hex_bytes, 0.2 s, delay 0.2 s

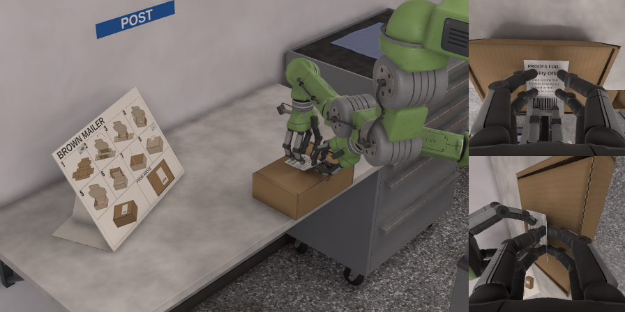R 244 1053 1729, -53 68 51, 49 73 -48, 0, tips 19 -5 145, 18 4 145, -18 4 145, -18 -6 145. L 198 1055 1776, 4 100 -4, 70 0 71, 30, tips 18 23 146, 18 -23 147, -18 -23 147, -18 23 146. Base. Camera 1161, 0 51 86, 100 0 0

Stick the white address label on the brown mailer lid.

7FF8017FC800800800FFF800800800800800800800800800800800800800802813800800800C35800800800800800800800800800800800800800800800
